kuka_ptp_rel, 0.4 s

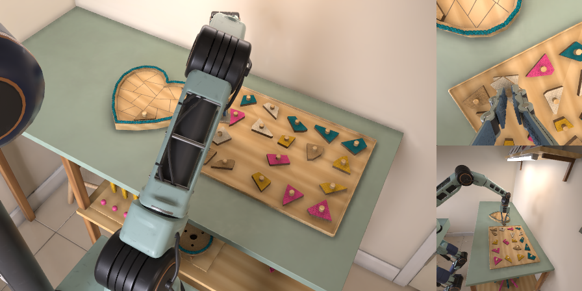R joints -1 45 23 79 -19 60 -50, 595 158 103, 0 -1 -100, 98 -20 1, 12. Torso joints 323. Base. Camera -196 -251 974, 58 30 -75, 50 -87 4

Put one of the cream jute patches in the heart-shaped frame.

PTP_REL {A1 -2.47, A2 4.81, A3 6.28, A4 -6.49, A5 -5.70, A6 3.87, A7 -23.53}
GRIP(0.0)
